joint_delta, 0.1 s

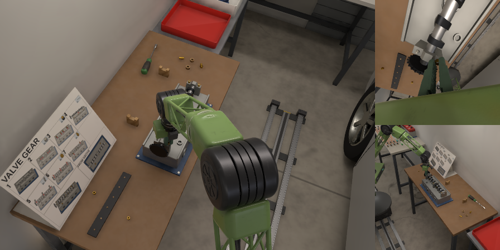R joints 14 32 96 0 52 -2, 834 -193 146, 0 0 -100, -21 -98 0, 9. Torso joints 548. Base. Camera 287 197 1205, 45 -38 -81, -53 -84 11

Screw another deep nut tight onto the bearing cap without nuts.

R500501500500500710491 B500500500
